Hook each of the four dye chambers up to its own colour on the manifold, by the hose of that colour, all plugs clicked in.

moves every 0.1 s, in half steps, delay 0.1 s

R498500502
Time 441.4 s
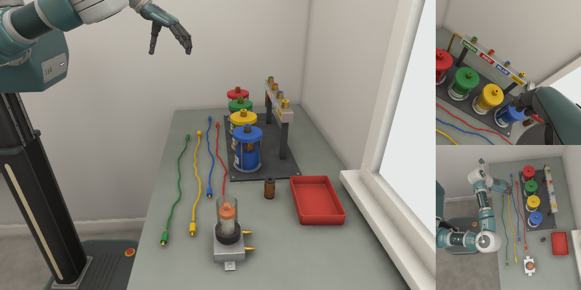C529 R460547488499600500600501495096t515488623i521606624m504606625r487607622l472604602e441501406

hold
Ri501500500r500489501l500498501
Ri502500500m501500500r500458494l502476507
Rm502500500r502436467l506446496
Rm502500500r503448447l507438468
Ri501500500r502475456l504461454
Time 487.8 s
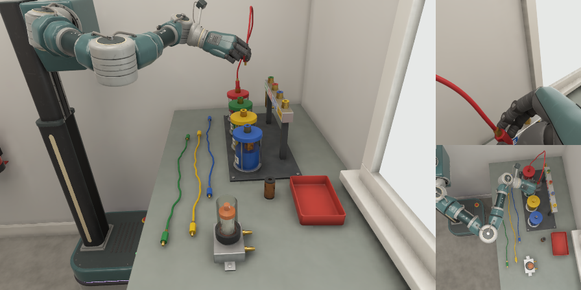C529 R522556496567562540561484422010t514533624i525558626m506558625r490542556l478542551e439537422

R588550512521510490500e525540546
R573574505521510490500e516548541
R554584501519510490500t505526490r500501500e506562538
R528558501511506493500e501550526
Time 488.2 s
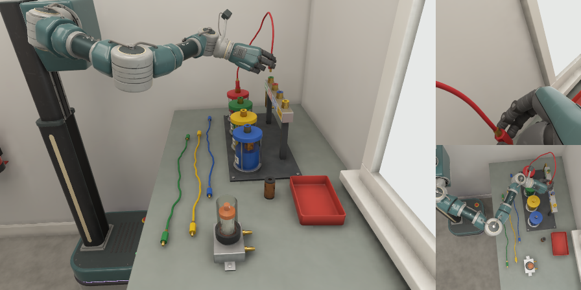C529 R542566498575550543553493416010t514533624i525558626m506558625r490542556l478542551e444545432

R506520501
Ri496486494
hold
hold
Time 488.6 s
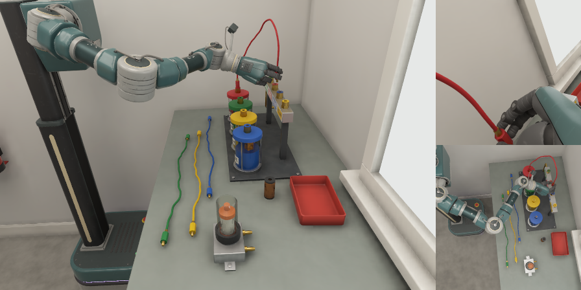C529 R546573498577546544551496414010t514533624i524558626m506558625r490543556l478542551e444551435

hold
hold
hold
R498500524
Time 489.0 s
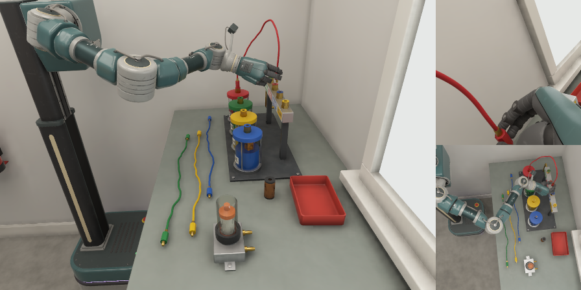C529 R546573498577546544551496414010t514533624i523558626m505558625r490543556l478542551e444551435

R500502546
R501510554502500500500
R500518542e506532538
R498516522e500530524
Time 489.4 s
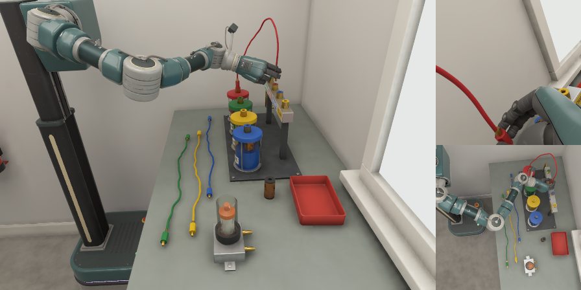C529 R546575506577546544551496414010t514533624i523558626m505558625r490543556l478542551e447553441

R497512506
R498508502
R498508502
R496508504
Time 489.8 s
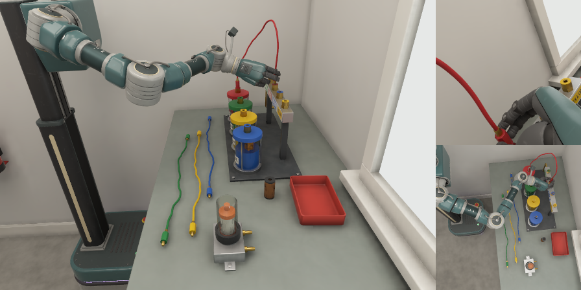C529 R546578508577545544551497414010t514533624i523558626m505558625r490543556l478542551e446557444

R494508503
R496512502
R498516504
R499516506t502525490m500490495
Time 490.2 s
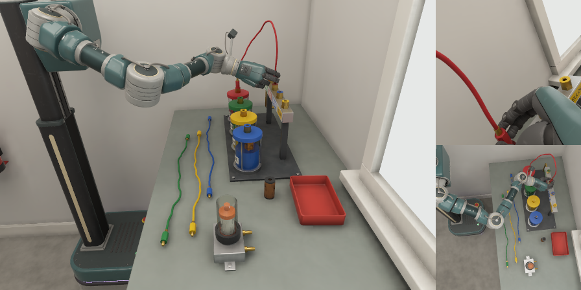C529 R546579508578545544551497414010t516533624i523559626m506557625r490543556l478542551e446558444

hold
R498508504
R498500504t500524490i497483494
R498500502
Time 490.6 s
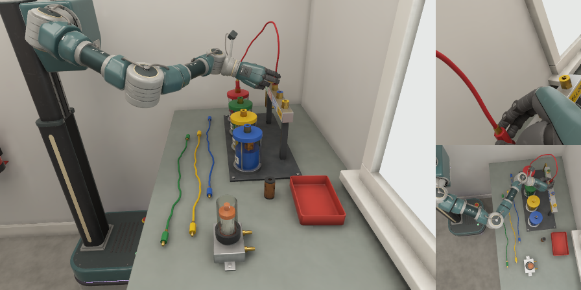C529 R546580508578545544551497414010t516534624i523560626m506558625r490543556l478542551e446559444

hold
hold
R496498502500500500500
hold
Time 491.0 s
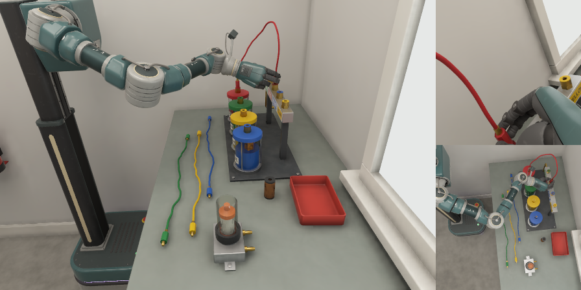C529 R546579508577545544551497414010t515533624i523559626m506558625r490543556l478542551e446559444

hold
hold
R498500502t500515495i499491497m500494497
Rt500503500i500498500m500499500
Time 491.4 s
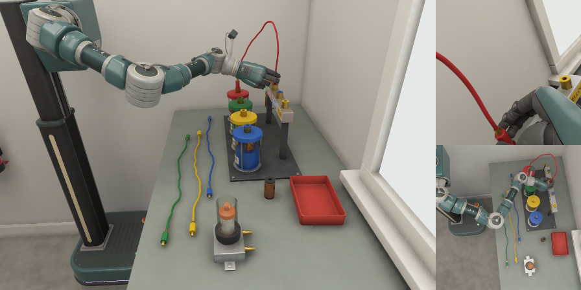C529 R546579509577545544551497414010t515533624i523559626m506558625r490543556l478542551e446559444

Rt500499500i500501500m500501500
Rt500499500i499502500m500501500
Rt500499499i499502499m500502499
Rt500498500i500502500m500503500
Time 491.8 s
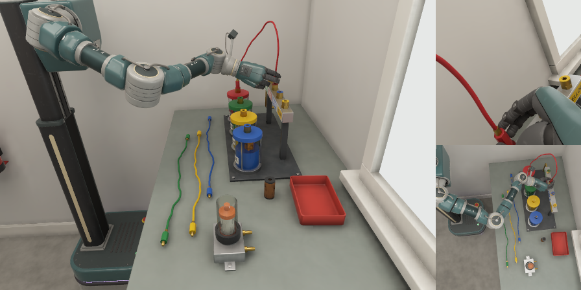C529 R546579508577545544551497414014t515531625i523561626m506559625r490543556l478542551e446559444

Rt500496500i500505500m500506500r500499502l500499502
Rt500497500i501504500m500504500r500497504l500499503
Rt500499500i501502499r501497505l501497504
Rt500501500r500499506l501499505
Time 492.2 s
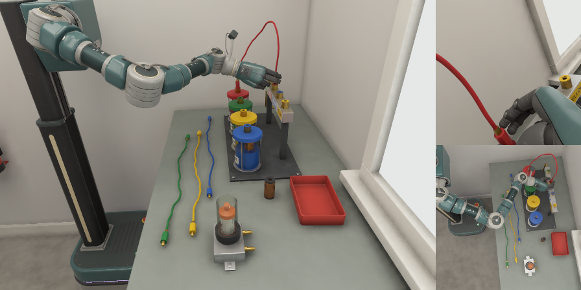C529 R546580509577545544551497414022t515528624i523565626m506564625r490542558l478541552e446559444

R498496502497500506500r500500504
R503490506486500523500r500501503l500500503
R505486510480502538500r500500502
R503488510476502545500r500500502l500500502
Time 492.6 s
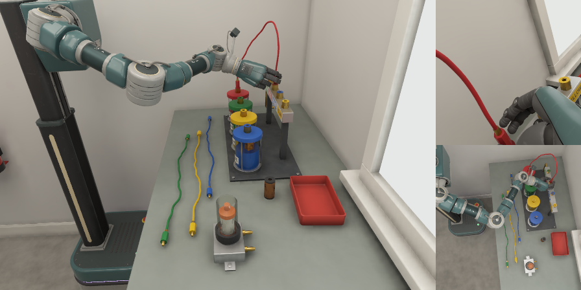C529 R546579509574553542551497414021t515529624i523565625m506564625r490540564l479539557e448556445

R503490510476500545500e532450543
R505490508476500545500e531448551
R505490508476500545500e530452563
R503494510478500544500e527456572
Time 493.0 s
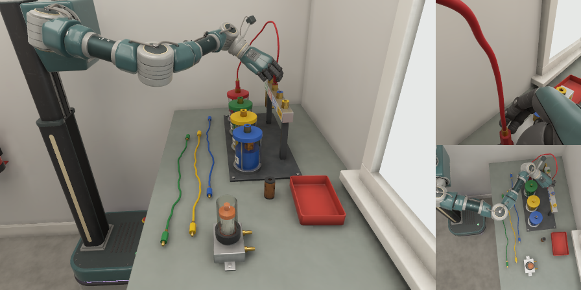C529 R547578509552580529551498414021t515529624i523565625m506564625r490540566l478539559e454546454

R501496508482500538500
R498496504490500519500
R498496500496500504500
R498498498
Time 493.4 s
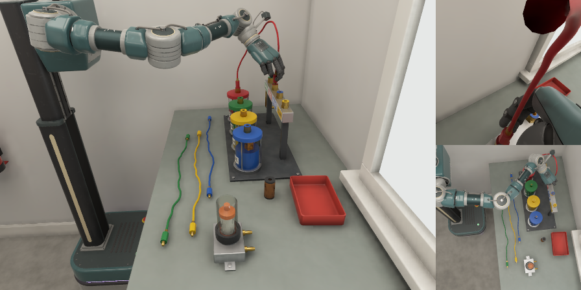C529 R547578510529594518551501414021t515529624i523565625m506565625r490540566l478539559e458539466

hold
hold
hold
R496500502
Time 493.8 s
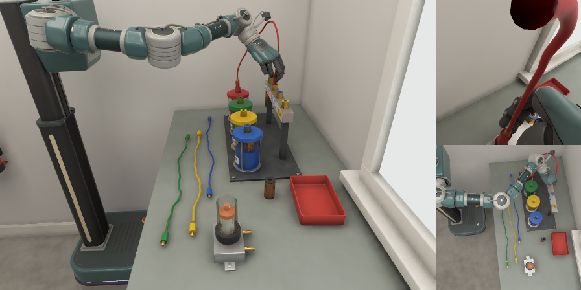C529 R547578510529594518551500414021t515529624i523565625m506565625r490540566l478539559e458539466

hold
R496498502
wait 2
R500498498502500502500
R500498496t500503500i500498500m500498500
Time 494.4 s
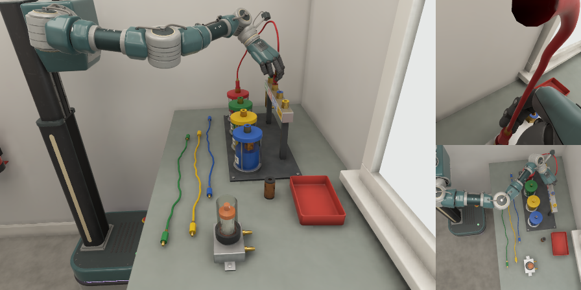C529 R547578510529594518551500414021t515529624i523565625m506565625r490540566l478539559e458539466

R500498496502500502500t500505500i500496500m500496500
Rt500505500i500496500m500496500
Rt500505500i500496500m500496500
Rt500505500i500496500m500495500
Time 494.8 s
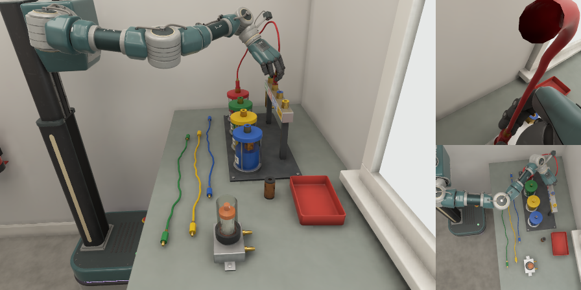C529 R547578509528594519551502414014t515533625i523561625m506561625r490540566l478539559e458539466

Rt500499500i500495500m500501500
Rt500502499i500499499m500499499
Rt501508497i499498499m500497498r500500499
Rt501514496i499497498m500494498r500500497l501500497
Rt501512497
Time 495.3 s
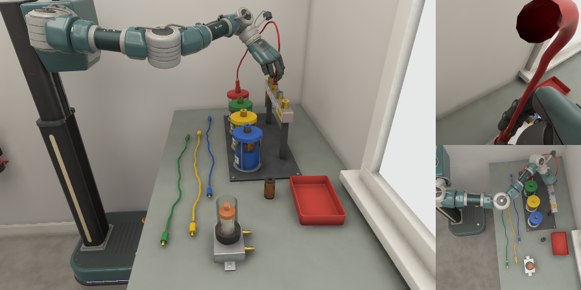C529 R547578509528594519551502414011t515534624i523560625m506560625r490540565l478539559e458539466

Rt501510497r500500497
Ri499495499r500500497l501501498
Rl501501498
Rr500500497l500500498
Rt501510497r500500497l500500498
R496500502500500498500t501513496i499494498m499493497l500500498
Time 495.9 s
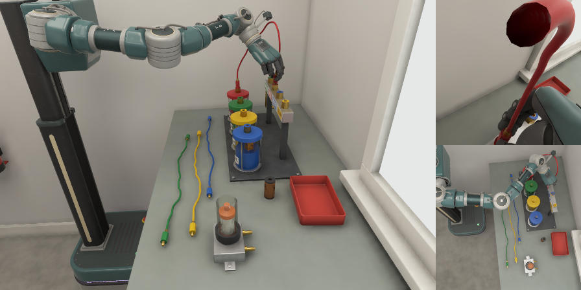C529 R547578509528594519551502414010t515535624i523559625m507560625r490540560l479540555e458539466

R494500505493500495500t502518494i499491497m499490496r500501498l500501498
R495502507487500493500t502519493r500501498l500501498
R495506509489502495500
R495512507t501520492i498490496m500489495r499501499l500501499
